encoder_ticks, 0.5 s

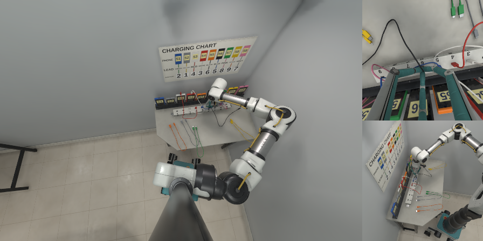R joints 97 35 -113 104 89 -69 1, 585 -122 83, 3 1 -100, 37 93 2, 0, tips 0 -4 200, 4 4 200, -8 4 198. Torso joints 428. Base. Camera 38 4 1078, 35 7 -93, 20 -98 0
3153,2441,764,3230,3059,1262,2056,0,0,-4,200,4,4,200,-8,4,198,428,0,0,2048

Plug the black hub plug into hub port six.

3146,2424,770,3198,3066,1259,2041,10,0,11,194,-15,-8,192,5,-3,193,428,0,0,2048
